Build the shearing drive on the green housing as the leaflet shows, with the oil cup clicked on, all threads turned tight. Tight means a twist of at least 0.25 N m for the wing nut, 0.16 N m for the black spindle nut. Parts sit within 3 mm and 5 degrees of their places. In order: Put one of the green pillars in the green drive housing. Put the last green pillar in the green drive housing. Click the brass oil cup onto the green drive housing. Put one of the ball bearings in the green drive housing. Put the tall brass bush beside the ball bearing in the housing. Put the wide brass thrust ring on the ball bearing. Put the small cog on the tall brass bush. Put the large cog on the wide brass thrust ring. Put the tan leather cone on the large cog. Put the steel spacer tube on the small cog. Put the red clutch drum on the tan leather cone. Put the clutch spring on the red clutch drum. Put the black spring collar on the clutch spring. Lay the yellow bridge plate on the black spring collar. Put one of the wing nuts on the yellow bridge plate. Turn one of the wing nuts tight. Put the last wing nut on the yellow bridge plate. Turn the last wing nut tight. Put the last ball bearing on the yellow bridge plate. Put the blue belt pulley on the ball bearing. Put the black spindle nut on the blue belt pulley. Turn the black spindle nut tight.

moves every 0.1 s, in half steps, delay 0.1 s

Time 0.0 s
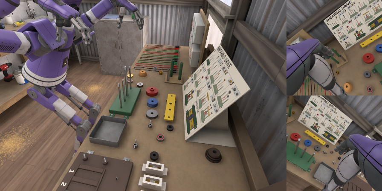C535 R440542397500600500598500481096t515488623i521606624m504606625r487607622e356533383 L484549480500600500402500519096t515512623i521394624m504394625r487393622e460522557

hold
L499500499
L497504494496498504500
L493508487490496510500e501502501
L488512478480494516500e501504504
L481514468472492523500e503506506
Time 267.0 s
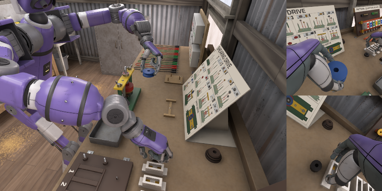C535 R509616331501600500598500481041t515519624i524575626m506575625r490540566e414546334 L507582421473582450412501548032t515485624i516422625m507455564r490458556e463539523

L411464528
L404488529501498501500t503480497m500500499r500499500e466478554
L410498527e469484546
L436512519e481500529
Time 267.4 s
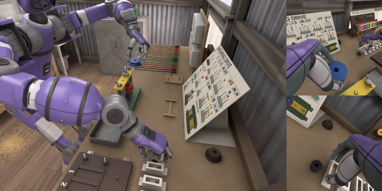C535 R509616331501600500598500481041t515519624i524575626m506575625r490540566e414546334 L490573426474582449412501547032t515485624i516422625m507455563r490458556e457532534

L466520510e491506517
L487518504499500501500
L497506500
hold
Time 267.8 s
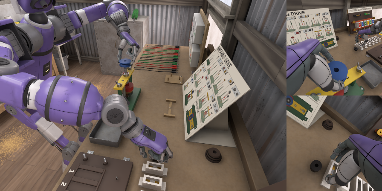C535 R509616331501600500598499481041t515519624i524575626m506575625r490540566e414546334 L481576429474582449411501546032t516486624i516422625m507455563r490457556e454532538

hold
L500504500
L500510503
L500516503
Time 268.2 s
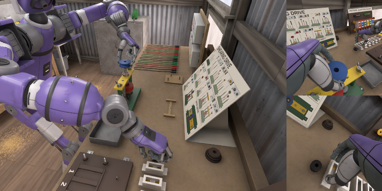C535 R509616331501600500598499481041t515519624i524575626m506575625r490540566e414546334 L481577429474582449411501546033t516486624i516422625m507455563r490457556e454533538

L500518500
L500524500
L500528500
L500528500
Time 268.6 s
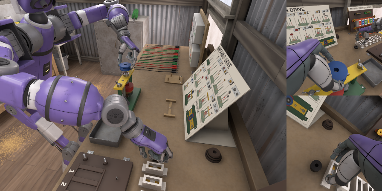C535 R509616331501600500598499481041t515519624i524575626m506575625r490540566e414546334 L481581429474582449411500546033t516486624i516422625m507455563r490457556e454535538

L500524500
L500514500
hold
hold
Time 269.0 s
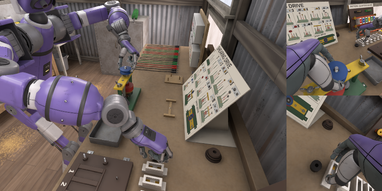C535 R509616331501600500598499481041t515519624i524575626m506575625r490540566e414546334 L481585429474582449411500546033t516486624i515422625m507455563r490457556e455538538

L500504500
L500508500
L500508500
hold
hold
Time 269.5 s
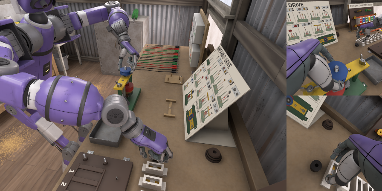C535 R509616331501600500598499481041t515519624i524575626m506575625r490540566e414546334 L481587429474582449411501546033t516486624i515422625m507455563r490457556e455538538

Lt501484498i501516498
Lt500495500i500505500
Lt500501500i500499500
Lt500501500i500499500
Lt500502500i500498500
Lt500502500i500498500
Lt500504500i500495500m500500502r500501502
Li500496500m500501506r500501505
Lt499502500r500503506
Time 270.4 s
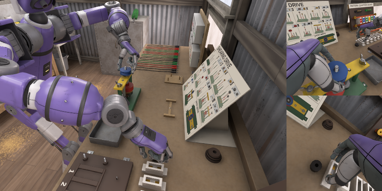C535 R509616331501600500598499481041t515519624i524575626m506575625r490540566e414546334 L481587429474582449411501546040t516490624i515416625m507455564r490457557e455538538

Lm500500506r500502507
Lm500500506
Lr500500503
Lr500500502
